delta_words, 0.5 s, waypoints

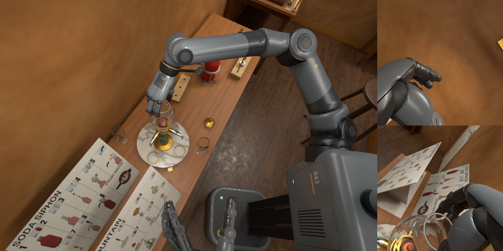R -32 631 381, 0 100 0, -57 0 -82, 58, tips 17 9 124, 27 84 125, 6 84 125, -13 40 66. L 63 395 25, -10 -7 99, 99 2 10, 96, tips 17 13 122, 29 -106 123, 6 -107 125, -18 -107 121. Base. Camera 1012, 9 90 44, 99 -10 0

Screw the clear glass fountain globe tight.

R right 1 up 1 near 2 ccw 3 close 4t500503500i500497500m500497500r500500500 L left 1 near 1 tipaway 0
